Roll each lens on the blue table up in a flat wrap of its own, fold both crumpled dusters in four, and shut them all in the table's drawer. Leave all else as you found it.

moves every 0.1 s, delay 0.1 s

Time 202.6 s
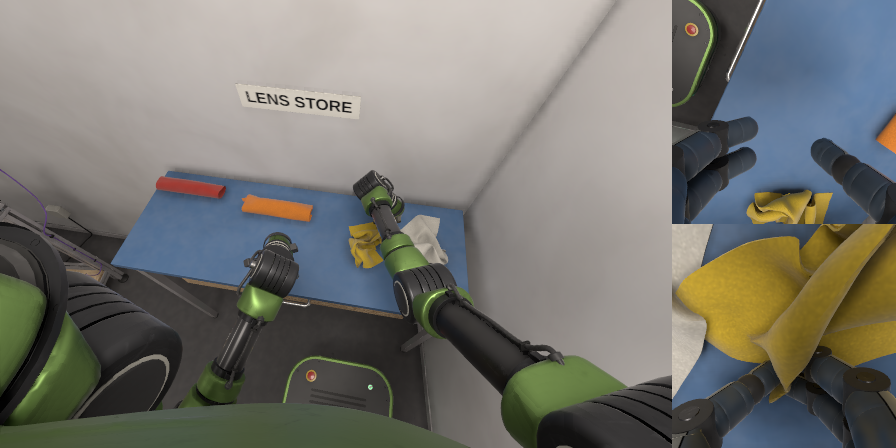C559 R543711378502599510400501509000t500492646i512505648m488505647e543635293 L468678328503598520475481595036t500527645i512474647m488474647e432649226

R496479498501498500500 L507495507507496497500t500501500i500499500m500499500
R492463497502496499500 L512492512512492495500
R490451496502495499500 L516489516516489493500t500502500i500498500m500498500
R488444495502494499500 L518488518518488492500
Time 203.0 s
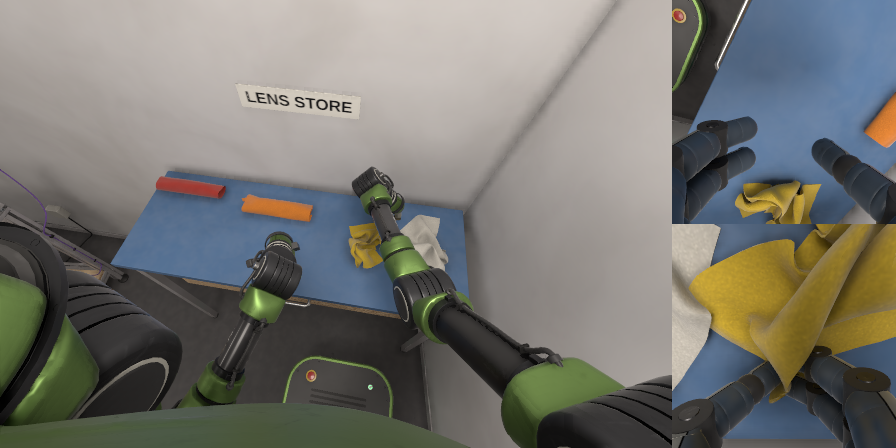C559 R540703378502599512400502506000t500492646i512505648m488504647e543638289 L471677331505595530468473591038t500528645i512473647m488473647e431649226

R488442494502492499500 L518488517518488490500t500503500i500497500m500497500
R488442494503488497500 L516489515512492486500t500502500
R489443493503482496500 L514489513506497482500t500503500i500497500m500497500
R489443492504478495500 L512489512501501478500
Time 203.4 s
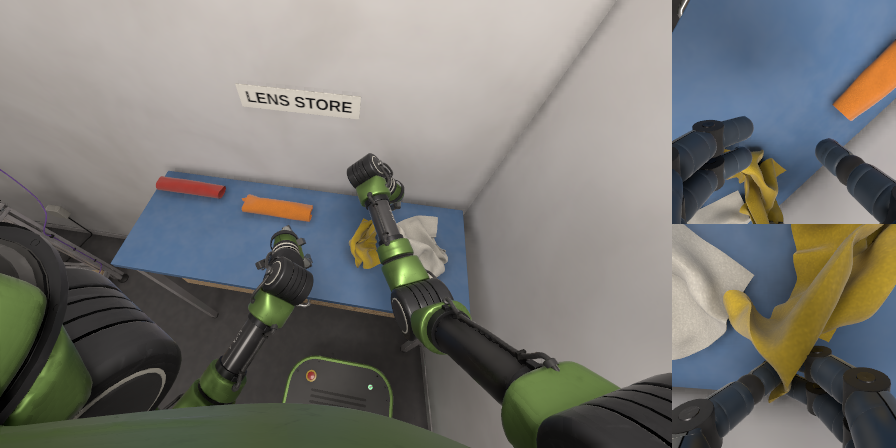C559 R537687377503599514400503497000t500492646i512505648m488504647e542639286 L475674337512589544456465583043t500530645i512471647m488471647e429649228

R489444491504476494500 L510489510499503476500t500503500i500497500m500497500
R489445491504476494500 L509489509499504475500
R490446491504476493500 L509489508499504475500t500503500i500497500m500497500
R491448491504476494500 L508490508498505475500
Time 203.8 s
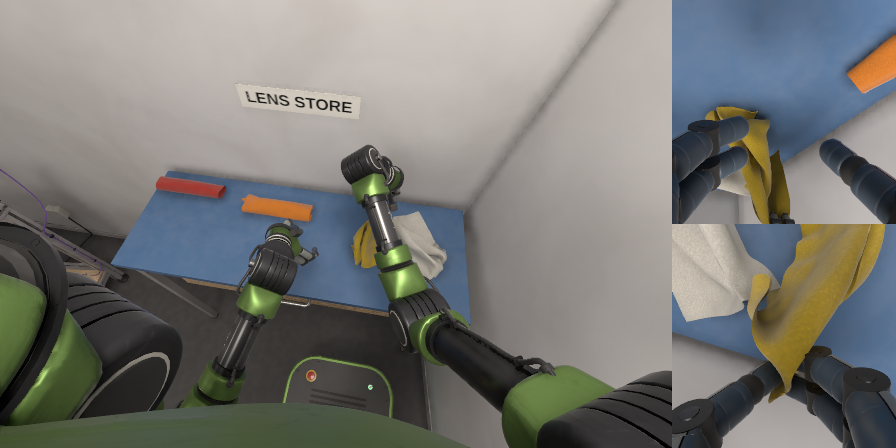C559 R534670375504598519404510473000t500492646i512505648m488504647e541642281 L479670340535584542451478585048t500533645i512468647m488468647e433650226

R491450491504475494500 L508491508498505475500t500503500i500497500m500497500
R492453491504475494500 L508491508498505475500
R493456491504475493500 L509492507499504476500t500502500i500498500m500498500
R493459491503475493500 L509492507501503478500
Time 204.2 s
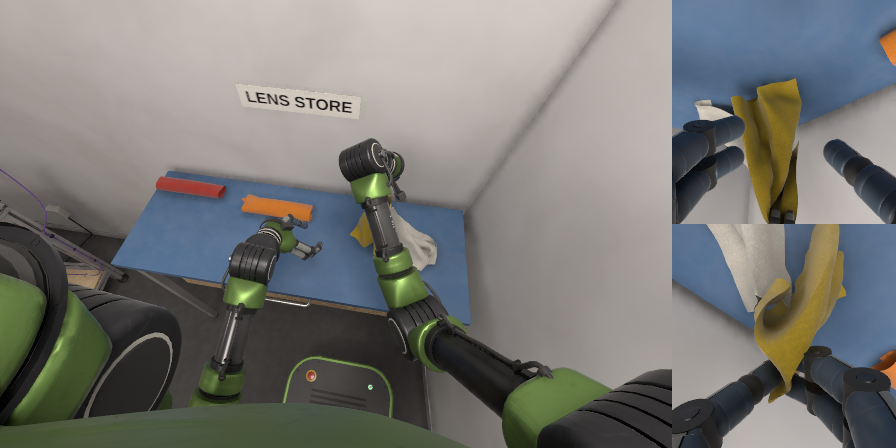C559 R531655373505597525416517449000t500492646i512505648m488504647e540644278 L482668343558572538452493587053t500536645i512465647m488465647e440650224

R494461492502476493500 L509492506503502481500t500501500i500498500m500499500
R495463493501476493500 L509493507505501484500m500499500
R495464493500476493500 L510493506507500485500t500501500m500498500
R496466493500475492500 L510494506507500486500
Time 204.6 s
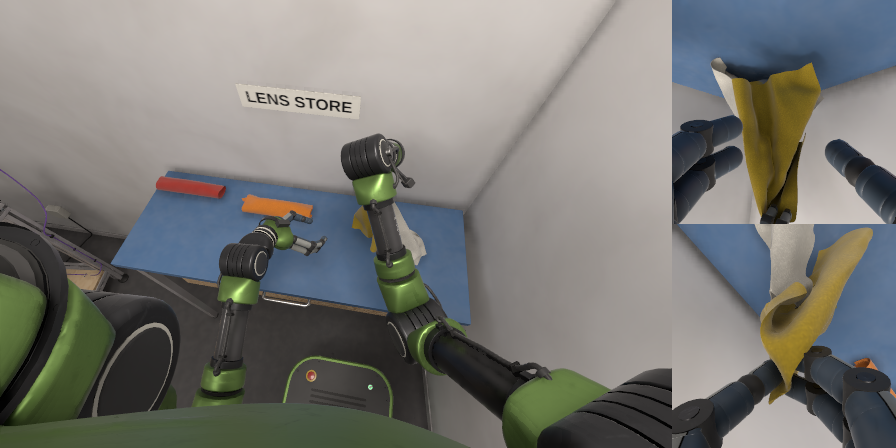C559 R529643371505596528433524429000t500492646i512505648m488504647e540644277 L485665345572558538453500588056t500537645i512464647m488464647e444650224

R496467493500475492500 L510494506508500486500t500501500i500499500
R497469493500475492500 L510495506507500487500t500501500
R497471493500476493500 L510495506508500487500t500502500i500499500m500499500
R497473493500476493500 L511495506507500486500t500501500i500499500
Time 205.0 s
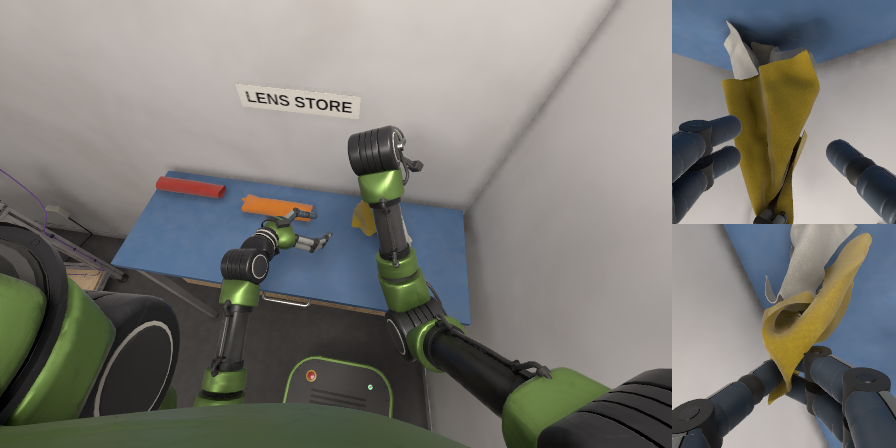C559 R527633369506596529457528414000t500492646i512505648m488504647e540643278 L489663348579544542453500588057t500538645i512463647m488463647e444650223

R498476494500476493500 L510496505507500487500t500501500
R498480495500480494500 L509496504506499489500
R499485496500484495500 L506497503505499491500
hold
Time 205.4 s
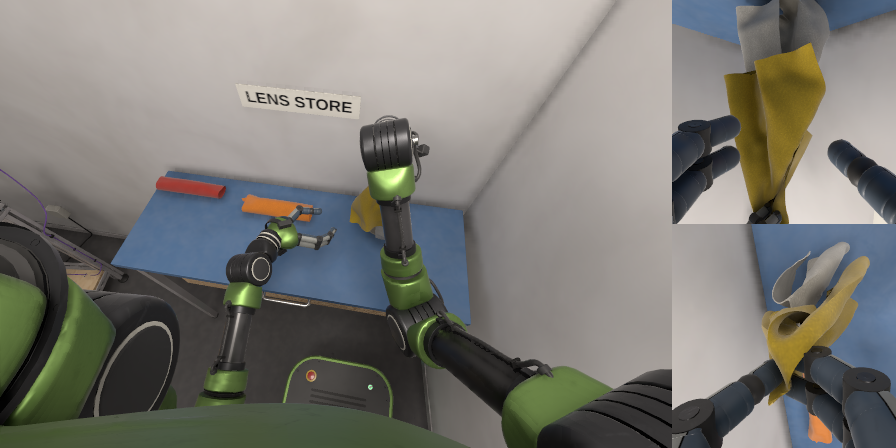C559 R527626367506595530480531407000t500492646i512505648m488504647e540643280 L492662350584530545453500588059t500539645i512463647m488463647e444650223

hold
hold
R501499498
hold
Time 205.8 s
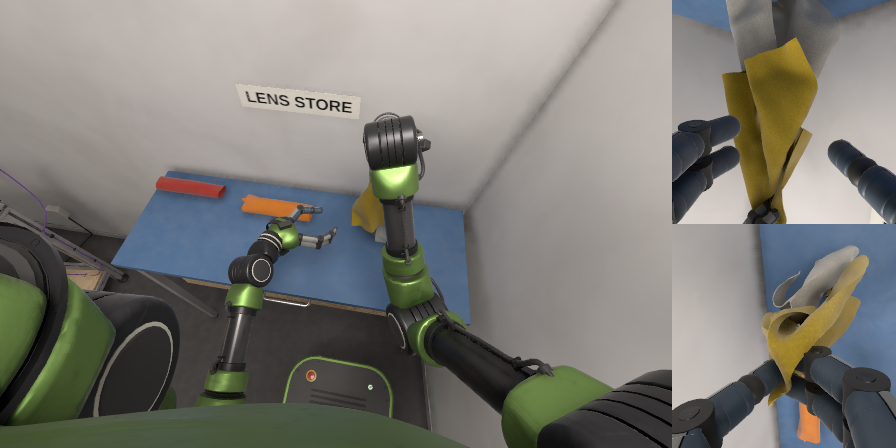C559 R526625367505595530487531406000t500492646i512505648m488504647e540642281 L492661350585526546453500588059t500539645i512463647m488463647e444650223

hold
hold
hold
L501499499
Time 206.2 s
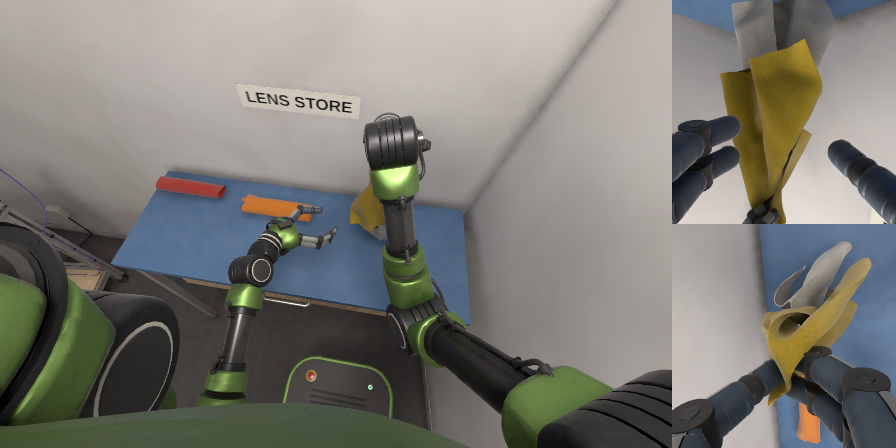C559 R526625367505595530487531406000t500492646i512505648m488504647e540642281 L492661350585526546453500588059t500539645i512463647m488463647e444650223

L502499498
hold
hold
hold
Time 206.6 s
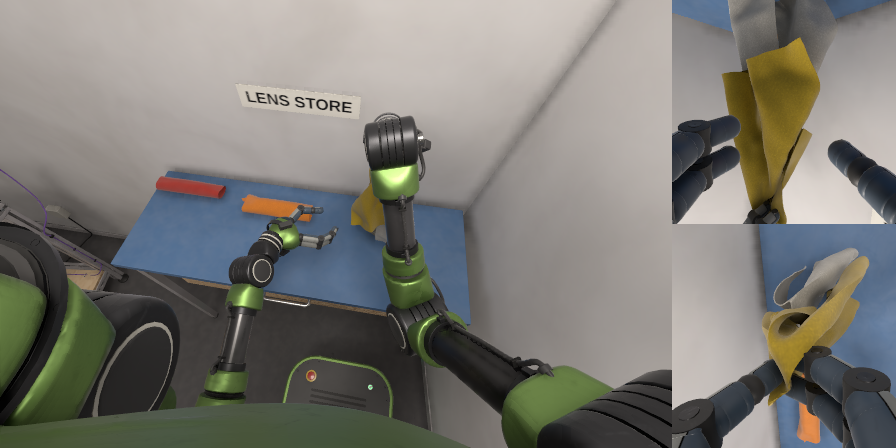C559 R526625367505595530487531406000t500492646i512505648m488504647e540642280 L493661350585526546453500588059t500539645i512463647m488463647e444650223

hold
hold
hold
hold
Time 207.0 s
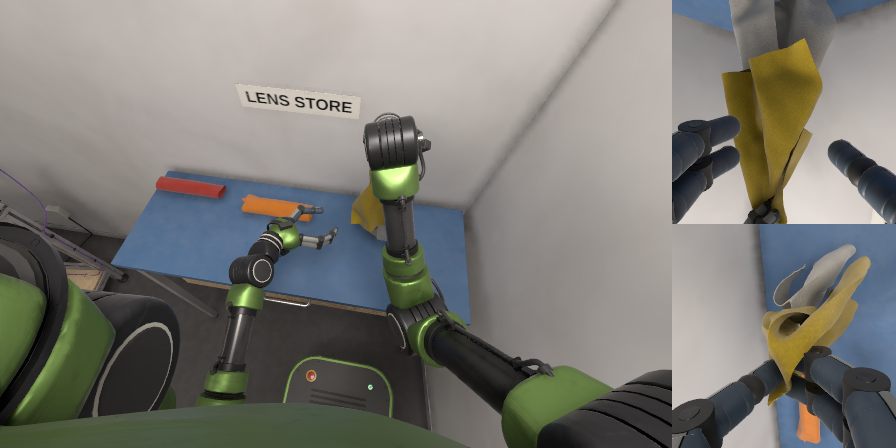C559 R526625367505595530487531406000t500492646i512505648m488504647e540642281 L493661350585526546453500588059t500539645i512463647m488463647e444650223

hold
hold
hold
hold
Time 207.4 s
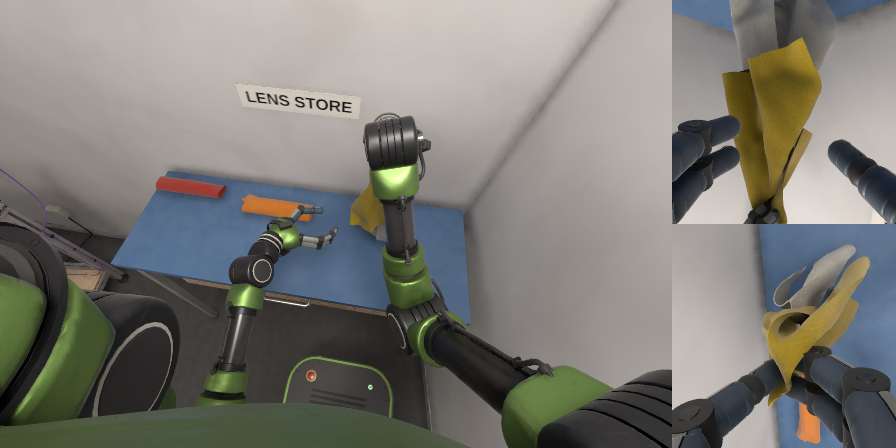C559 R526625367505595530487531406000t500492646i512505648m488504647e540642281 L493661350585526546453500588059t500539645i512463647m488463647e444650223

R501494499501500503500
R503487499503500507500
R505478498504501512500
R507470498506502517500
R508466498507502520500
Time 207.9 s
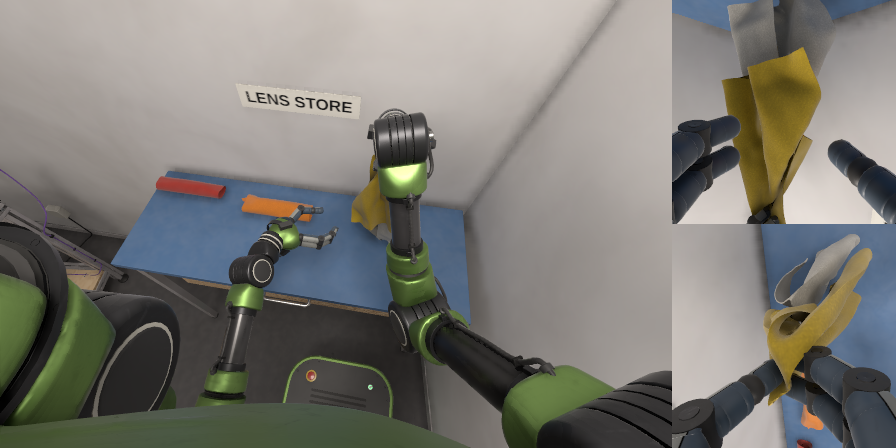C559 R527621367498594533484532407000t500492646i512505648m488504647e541642281 L493661350585526546453500588059t500539645i512463647m488463647e444650223

R509463498507502521500
R508463498507502522500
R508463498507502522500
R508463498507502522500
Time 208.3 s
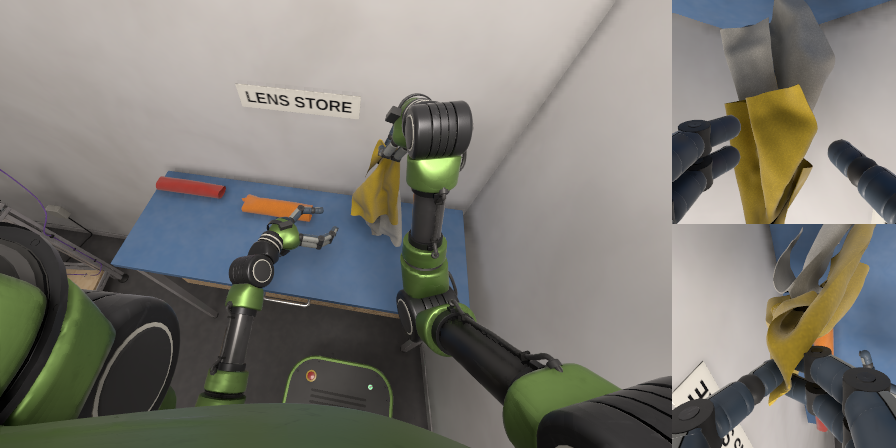C559 R529610367479589540474534410000t500492646i512505648m488504647e545640285 L493661350585526546453500588059t500539645i512463647m488463647e444650223

R508463498507502521500
R508463498507502521500
R507464498507502521500
R506470498506502518500
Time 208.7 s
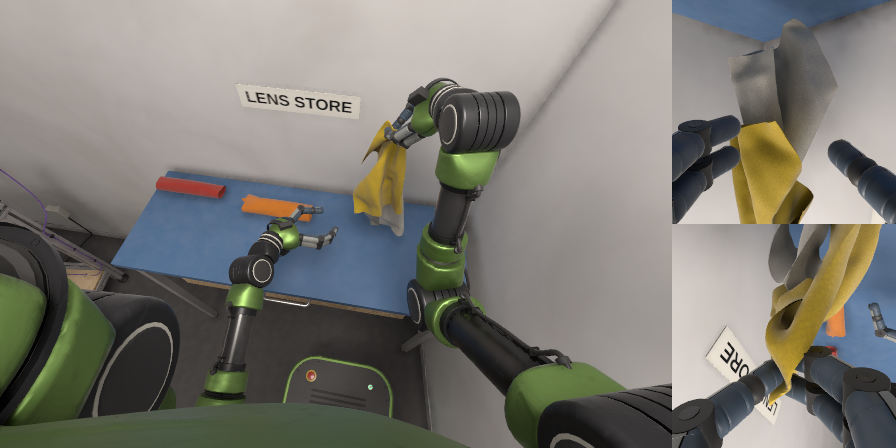C559 R531598367460579547464534413000t500492646i512505648m488504647e550639289 L493661350585526546453500588059t500539645i512463647m488463647e444650223

R505477498505502514500
R503485499
hold
hold
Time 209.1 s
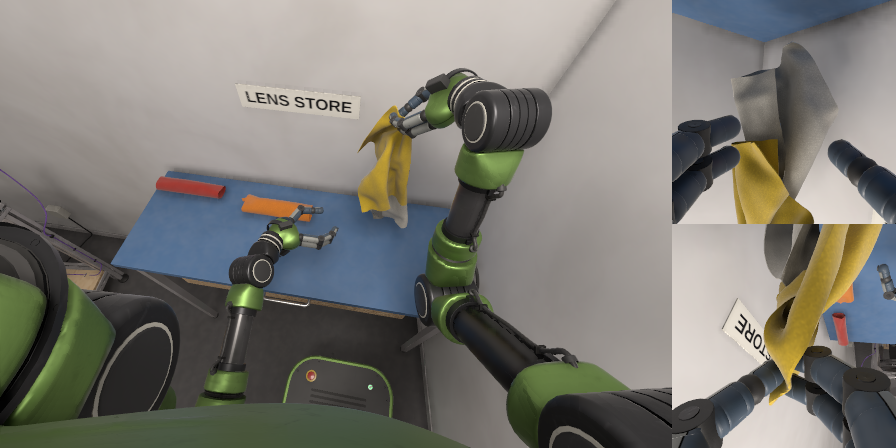C559 R532591367451570552458532415000t500492646i512505648m488504647e553638290 L493661350585526546453500588059t500539645i512463647m488463647e444650223

hold
hold
R500500498
hold
